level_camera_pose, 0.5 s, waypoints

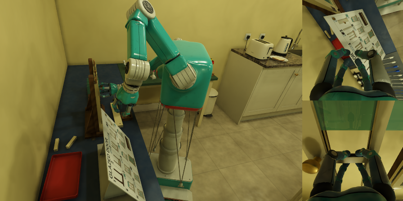R -304 606 1007, -95 -2 -31, 23 -70 -67, 21, tips 0 -17 122, 18 0 123, 0 18 123, -19 0 122. L -88 446 597, -28 94 18, 87 16 47, 19, tips 0 16 123, 17 0 123, 0 -16 123, -17 0 123. Base. Camera 1585, 4 55 84, 100 -7 0
R424651502405498469523430433021t500500500i500500500m500500500r500500500 L478611399472594518587516547019t500500500i500500500m500500500r500500500 B500500500

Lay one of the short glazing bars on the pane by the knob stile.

R424661502405498469523430433006t500513494i478503487m499476485r523503486 Li501500500m500499501
